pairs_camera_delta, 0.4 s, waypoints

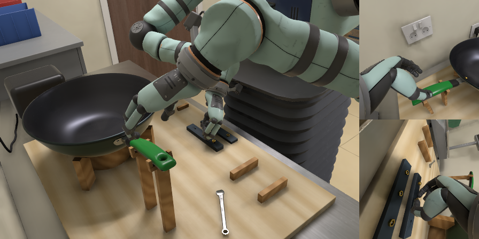R 63 42 857, -43 78 46, 10 54 -83, 1, tips 14 29 90, 15 50 93, 6 36 62. L -48 4 511, -20 55 81, 81 -37 45, 46, tips 12 -10 105, 18 -69 105, 3 -69 105. Base. Camera 1397, -7 -83 -56

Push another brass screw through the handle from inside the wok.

R: position x=+0 y=+0 z=+2 rotation rx=+0.2 ry=+0.0 rz=+0.0 grip=-1 thumb thumb_x=+1 thumb_y=+2 thumb_z=+0 index index_x=+0 index_y=-5 index_z=-2 middle middle_x=+0 middle_y=+0 middle_z=+0 | L: position x=+0 y=+0 z=+0 grip=+1 thumb thumb_x=+0 thumb_y=+1 thumb_z=+0 index index_x=+0 index_y=+0 index_z=+0 middle middle_x=+0 middle_y=+0 middle_z=+0 | base forward=+0 left=+0 turn_left=+0.0
